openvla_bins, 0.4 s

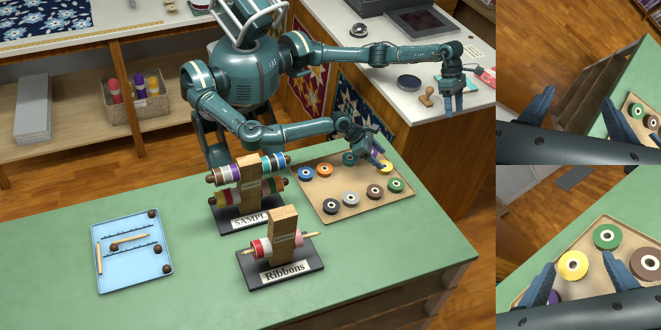R 465 -24 1586, 74 58 35, -26 72 -65, 69. L 722 -189 1583, 19 94 30, -72 34 -61, 68. Base. Camera 1219, -1 -69 -73

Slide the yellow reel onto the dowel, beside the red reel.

135 128 140 124 122 119 159 128 128 128 128 128 128 159 128 128 128
